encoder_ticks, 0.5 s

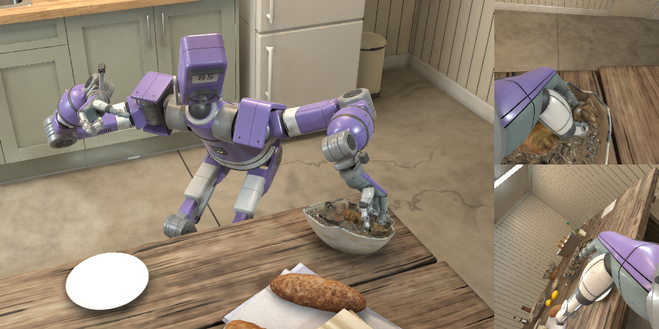R joints 117 51 -26 134 -123 69 -48, 540 -80 281, 36 93 -4, 93 -36 -5, 72, tips 15 -12 123, 16 105 124, 6 44 75, -10 40 66. L joints 72 116 -21 99 -99 93 -22, 428 628 89, 58 26 -77, 75 -55 37, 17, tips 15 -23 124, 15 -67 125, 7 -44 69, -10 -40 61. Torso joints 115. Camera 1725 848 1099, -77 -34 -54, -41 91 0
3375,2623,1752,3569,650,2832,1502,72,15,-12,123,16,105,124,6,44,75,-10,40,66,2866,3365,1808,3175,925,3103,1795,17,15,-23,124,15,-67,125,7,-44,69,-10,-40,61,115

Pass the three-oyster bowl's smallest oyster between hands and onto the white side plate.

3407,2589,1716,3526,660,2833,1452,48,15,6,124,16,88,125,6,44,75,-10,40,67,2864,3384,1859,3138,945,3142,1747,2,16,-38,121,17,-53,121,7,-44,64,-10,-41,57,115
